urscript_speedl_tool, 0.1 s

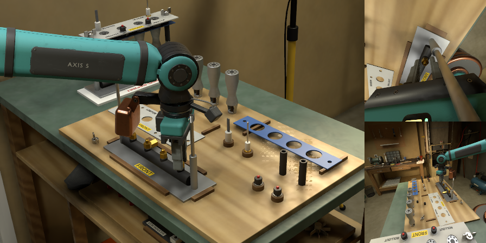R -37 686 1065, 0 100 0, -24 0 -97, 24. Camera 1608, -2 48 87, 100 5 0

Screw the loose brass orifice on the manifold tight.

speedl(in_tool([0.000, 0.000, 0.000, 0.01, 0.00, 2.02]), a=5)
rq_move(231)
